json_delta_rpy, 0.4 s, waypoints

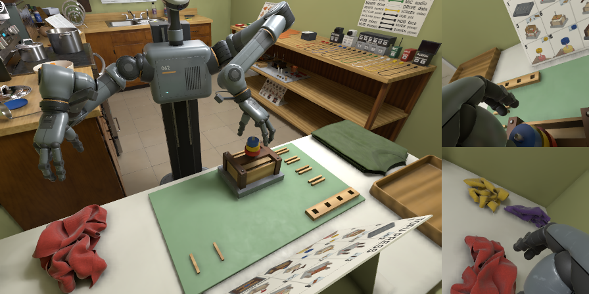R 559 -402 253, 0 0 -100, 94 -34 0, 96, tips 16 -12 122, 29 106 123, 6 107 124, -13 40 66. L 543 170 204, 1 0 -100, -76 -65 -1, 90, tips 17 7 124, 28 -99 125, 6 -100 124, -13 -40 67. Camera 1155 -154 672, -76 25 -60, 31 95 0

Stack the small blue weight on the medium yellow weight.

{"right": {"position": {"x": -0.3, "y": 0.0, "z": 0.2}, "thumb": {"thumb_x": 0.1, "thumb_y": 0.5, "thumb_z": 0.4}, "index": {"index_x": 0.0, "index_y": -0.5, "index_z": 0.3}, "middle": {"middle_x": 0.0, "middle_y": 0.1, "middle_z": -0.2}, "ring": {"ring_x": -0.1, "ring_y": 0.0, "ring_z": 0.1}}, "left": {"position": {"x": -30.6, "y": -9.5, "z": 63.4}, "thumb": {"thumb_x": 0.1, "thumb_y": 0.0, "thumb_z": 0.0}, "index": {"index_x": -0.3, "index_y": 0.0, "index_z": 0.0}, "middle": {"middle_x": 0.0, "middle_y": 0.0, "middle_z": -0.2}, "ring": {"ring_x": -0.1, "ring_y": -0.2, "ring_z": -0.8}}}
